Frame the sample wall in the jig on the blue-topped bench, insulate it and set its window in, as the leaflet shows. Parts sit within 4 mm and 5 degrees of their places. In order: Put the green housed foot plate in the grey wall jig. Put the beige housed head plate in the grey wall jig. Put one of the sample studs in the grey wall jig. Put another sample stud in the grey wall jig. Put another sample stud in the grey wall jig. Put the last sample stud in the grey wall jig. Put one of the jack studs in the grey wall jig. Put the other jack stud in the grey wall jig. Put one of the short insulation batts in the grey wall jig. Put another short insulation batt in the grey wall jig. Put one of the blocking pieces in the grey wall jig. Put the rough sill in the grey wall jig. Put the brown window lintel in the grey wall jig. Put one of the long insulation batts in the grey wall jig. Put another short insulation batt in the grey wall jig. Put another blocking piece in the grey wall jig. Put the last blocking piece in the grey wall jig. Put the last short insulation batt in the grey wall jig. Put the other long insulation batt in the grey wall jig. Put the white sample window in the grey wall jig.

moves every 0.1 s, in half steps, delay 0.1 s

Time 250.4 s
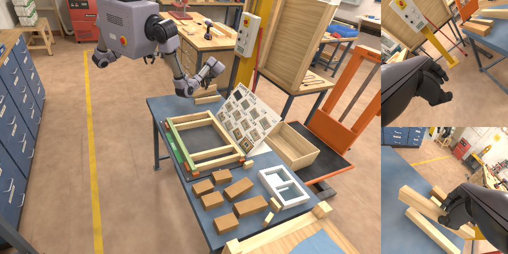C539 R542689605501600500445500584014t514533624i522562625m505562625r488541557l472539551e503654530 L430678680500600500407500463028t515475624i522432625m505432625r489460566l473463559e355651615

R456502443501464502500
R457500445498466501500
R455500446498466501500
R455502446499464503500
R463502453499470503500
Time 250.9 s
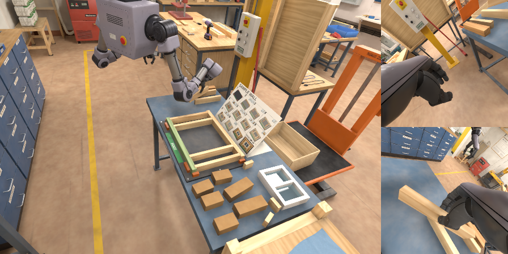C539 R531689591501600500422501563014t514533624i522562626m505562625r488543556l472540551e500654518 L430678680500600500407500463028t515475624i522432625m505432625r489460566l473463559e355651615

R473502466501478502500
R485500483500488500500
hold
hold
hold
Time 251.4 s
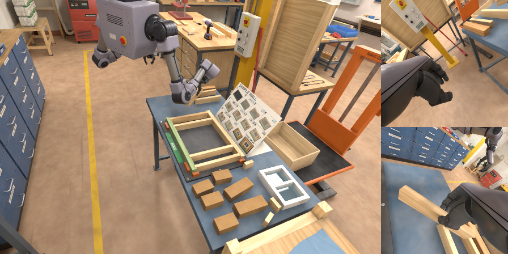C539 R525689583501600500412500548014t514533624i522562626m505562625r488543556l472540551e498653512 L430678680500600500407500463028t515475624i522432625m505432625r489460566l473463559e355651615

B500500499
R500500500 B500498494
B499496483
B499493470
B499491458
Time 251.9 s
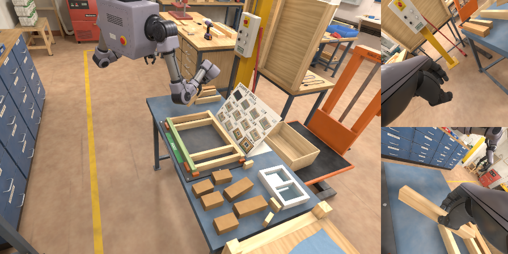C539 R526689581500600500414500550014t514533624i522562626m505562625r488543556l472540551e498653510 L433678679500600500406500465028t515475624i522432625m505432625r489460566l473463559e357651616

B498488447
B498486438
B498485432
B497484425
B497483422
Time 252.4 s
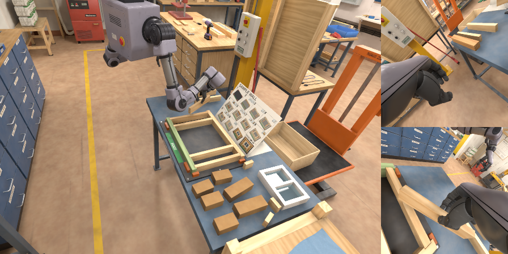C539 R533689555500600500425500567014t514533624i522562626m505562625r488543556l472540551e492653491 L461678670500600500401500485028t515475624i522432625m505432625r489460566l473463559e374651623

B497482420
B497482422
B497483427
B497485433
B498487439
